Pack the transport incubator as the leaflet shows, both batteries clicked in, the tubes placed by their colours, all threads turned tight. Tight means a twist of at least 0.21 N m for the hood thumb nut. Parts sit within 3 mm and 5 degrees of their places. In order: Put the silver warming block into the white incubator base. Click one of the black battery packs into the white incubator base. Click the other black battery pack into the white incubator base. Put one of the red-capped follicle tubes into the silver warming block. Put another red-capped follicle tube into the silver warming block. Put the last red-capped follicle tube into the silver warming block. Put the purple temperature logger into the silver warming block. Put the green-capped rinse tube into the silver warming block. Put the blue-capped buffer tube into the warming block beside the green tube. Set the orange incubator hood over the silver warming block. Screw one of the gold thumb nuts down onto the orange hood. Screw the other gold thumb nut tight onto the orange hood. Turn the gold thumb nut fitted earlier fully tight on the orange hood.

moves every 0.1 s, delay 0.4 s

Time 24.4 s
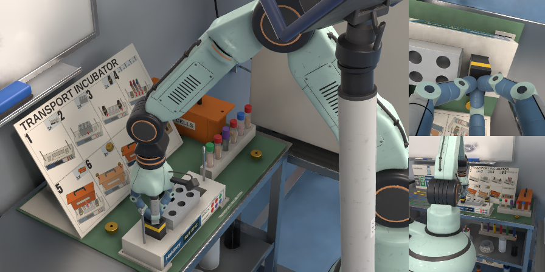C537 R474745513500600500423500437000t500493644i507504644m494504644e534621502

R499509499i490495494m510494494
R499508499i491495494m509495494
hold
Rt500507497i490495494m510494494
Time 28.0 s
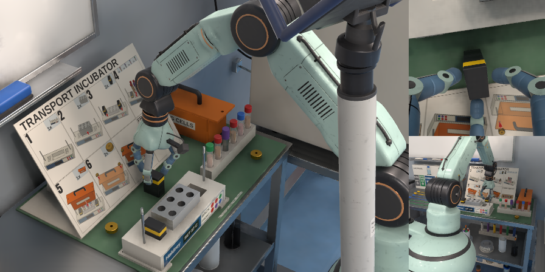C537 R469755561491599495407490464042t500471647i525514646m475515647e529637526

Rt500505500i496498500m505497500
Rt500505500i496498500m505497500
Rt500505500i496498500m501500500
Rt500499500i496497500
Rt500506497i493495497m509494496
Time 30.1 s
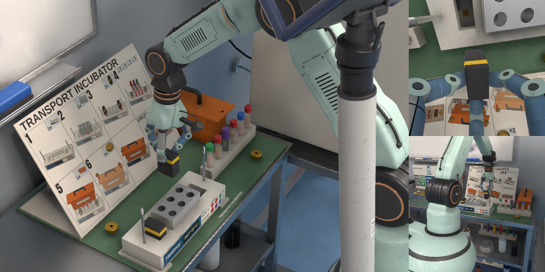C537 R480736557495600498407494464024t500480645i518511645m482510646e539624519

R514512497
R508516499
R503517500
R500512500i467478473
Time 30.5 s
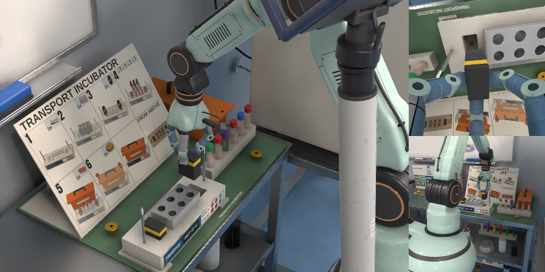C537 R492733550495600498407495464024t500480645i518511645m483510646e549615512

R500504500
hold
hold
R498504501499496501500
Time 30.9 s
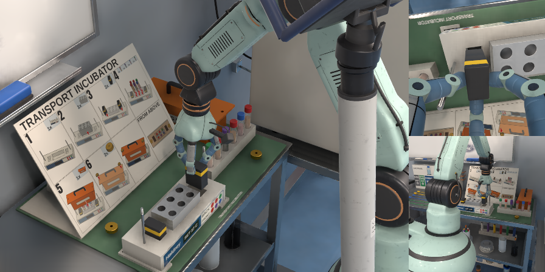C537 R495740550496600497407495464024t500480645i518511645m483510646e548617514

R497509501498493502500
R498510501498495501500
R500507501
R500506500i467478472m535482474
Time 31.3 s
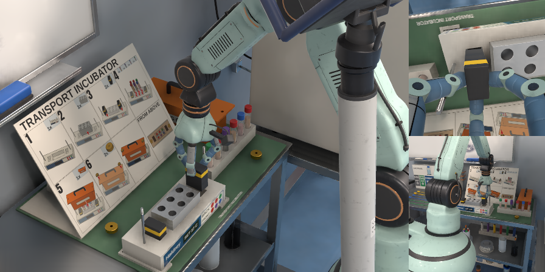C537 R495740550496600497407495464024t500480645i518511645m483510646e548617514

R500506499
hold
hold
hold
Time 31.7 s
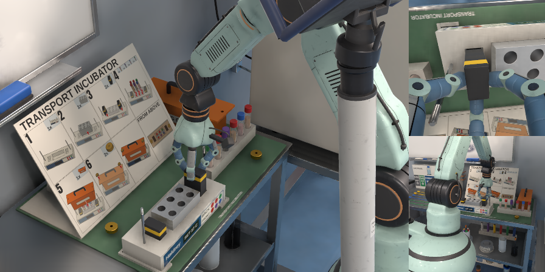C537 R494744550495600495409493458024t500480645i518511645m483510646e545619516

R500503500
R500507501
R500509501
R500509500t500522488i473482481m527486482
R500508499t500508497i490493496m510495496
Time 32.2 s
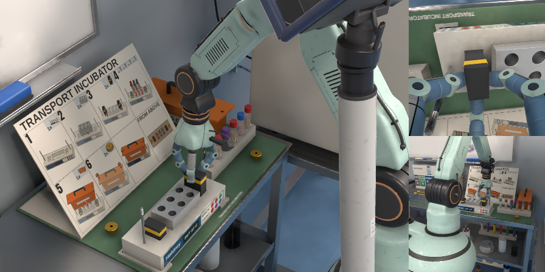C537 R494745550495600495409493458024t500480645i518510645m483510646e544620517

Rt500499500i501500500m499500500
Rt500497500i502501500m498501500
R501502500t500496500i503501500m497501500
hold
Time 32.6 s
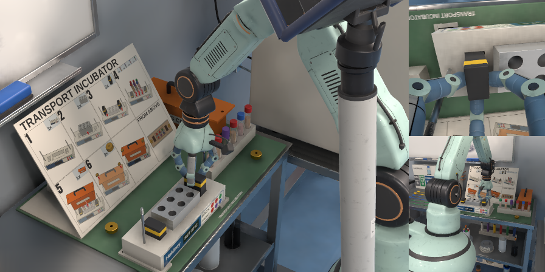C537 R494749550495600495409493458024t500480645i518510645m483510646e543621518

Rm499501500
Ri503501501
R500500500t500501500i504501501
R500490500
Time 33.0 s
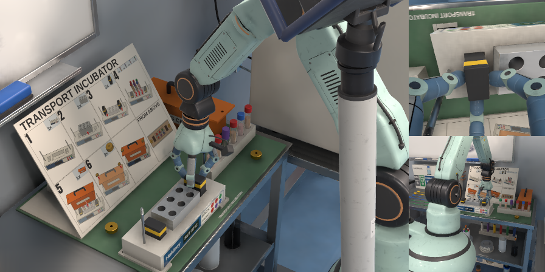C537 R494749550495600495409493458030t500477646i519512645m480511646e543621518

R501481499501500500500t500504501i504501502m504497501
R503483496503504498500t500510501i502501501m509494501
R505490494505508495500t500511500m510494500
R503497496504507496500t500503499i494497499m505498498
Rt500511494i479488492m516491490
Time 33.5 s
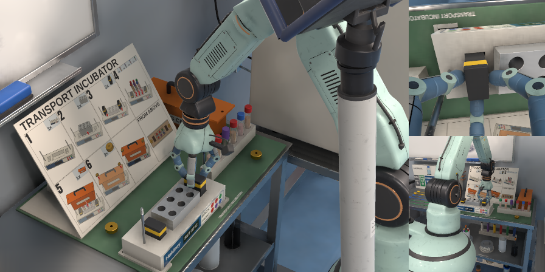C537 R494747550495600495409493458033t500476646i522513646m479512646e544621518

Rt500504500i491495500m503499500
Rt500501502i493496502
Rt500499503i502501503
Ri498499501
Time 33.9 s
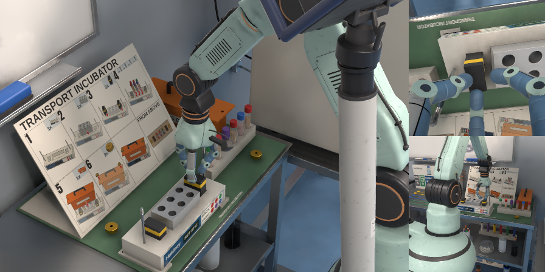C537 R495742548499600500406499466020t500485646i523513647m488507646e546617514

Rt500510495i488493493m512493493
Rt500500499i498499500m499500500
R501500499t500498501
hold
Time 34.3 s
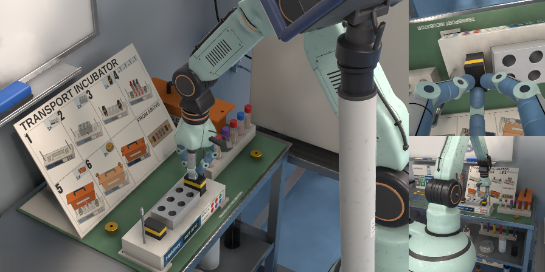C537 R495743548499600500406499466007t500488647i512507647m491505646e546617514

Rm498501501
hold
hold
R500504500
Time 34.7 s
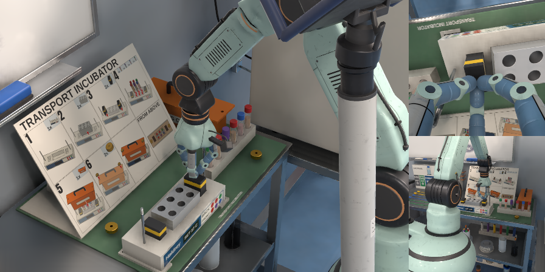C537 R496743548499600500406499466003t500490646i509505646m492505645e546617514

R500507500
R500509500
R500508500
R499511500
R499514501
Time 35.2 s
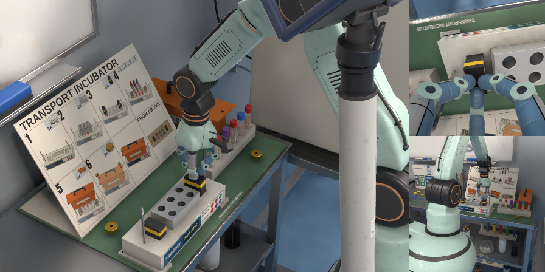C537 R496744548499600500406499466005t500489647i509505646m491506646e546618514

R499513501t500499501
R499511501500500500500
R499511501t500498501i500501501
Rm499500501
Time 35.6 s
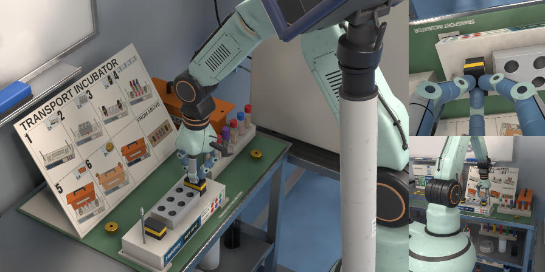C537 R496747548500600500406500466005t500490646i509505646m491506646e544619515

hold
Rt500497502
Rt500501500i498499499m502499499
Rt500504498i494497497m506496497
R499511501t500505498i492496496m507495496
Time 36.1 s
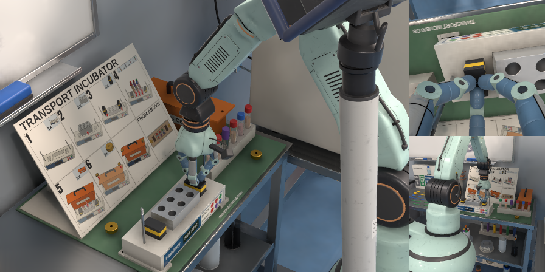C537 R496747548500600500406500466005t500490646i510505646m491505646e543620515

R498511501t500506498i492496496m508495496
R498512500t500506498i491495495m509495495
Rt500507497m509494494
Ri491495495
R497512500m508495495
